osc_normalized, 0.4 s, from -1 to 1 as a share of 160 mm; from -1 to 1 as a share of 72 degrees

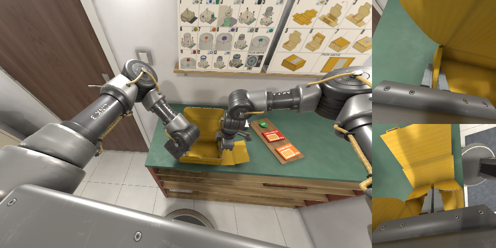R 488 -103 67, 1 0 -100, -100 -9 -1, 3. L 490 110 34, 56 6 -83, 11 -99 0, 10. Base. Camera 138 14 626, 64 12 -76, 19 -98 0

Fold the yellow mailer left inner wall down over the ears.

[0.005, 0.000, 0.017, 0.000, -0.003, -0.001, 0.88, 0.001, -0.007, -0.047, 0.001, 0.015, 0.001, 0.86, 0.000, 0.000, 0.000]
